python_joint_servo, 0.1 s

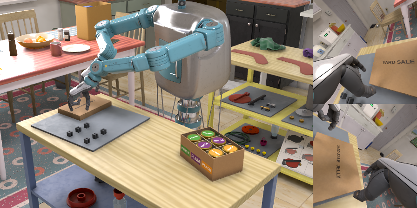R joints 74 46 -89 117 31 -88 98, 486 -212 70, 0 0 -100, 92 -39 0, 36, tips 15 12 125, 15 82 126, 6 43 74. L joints 86 5 -100 60 59 -46 46, 623 -26 68, 0 0 -100, -92 40 0, 36, tips 15 -12 124, 15 -82 125, 6 -44 74. Torso joints 303. Base. Camera 1270 1632 854, -50 -77 -40, -84 54 1
right.servo_j([1.285, 0.808, -1.560, 2.049, 0.537, -1.531, 1.719])
right.gripper.move(0.036)
right.move_thumb(0.015, 0.012, 0.125)
right.move_index(0.015, 0.082, 0.126)
right.move_middle(0.006, 0.043, 0.074)
left.servo_j([1.498, 0.087, -1.737, 1.045, 1.022, -0.804, 0.810])
left.gripper.move(0.036)
left.move_thumb(0.015, -0.012, 0.124)
left.move_index(0.015, -0.082, 0.125)
left.move_middle(0.006, -0.044, 0.074)
torso.move(0.303)
base.move(0.000, 0.000, 0.000)

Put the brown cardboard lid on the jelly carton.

right.servo_j([1.280, 0.823, -1.559, 2.055, 0.535, -1.532, 1.720])
left.servo_j([1.499, 0.084, -1.738, 1.042, 1.020, -0.806, 0.809])
